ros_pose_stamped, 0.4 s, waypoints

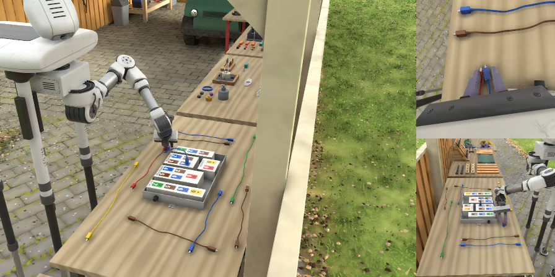R 496 305 28, -12 58 -81, 98 22 1, 26. Base. Camera 1152 -1315 1026, -24 84 -48, 96 28 2
pose: {position: {x: 0.4958, y: 0.3053, z: 0.0281}, orientation: {x: -0.594, y: -0.742, z: -0.197, w: 0.241}}
gripper: {position: 0.0257}
base: {forward: 0.0000, left: 0.0000, turn_left: 0.000}

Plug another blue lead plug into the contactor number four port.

pose: {position: {x: 0.4957, y: 0.3056, z: 0.0212}, orientation: {x: -0.595, y: -0.744, z: -0.194, w: 0.235}}
gripper: {position: 0.0000}
base: {forward: 0.0000, left: 0.0001, turn_left: 0.000}
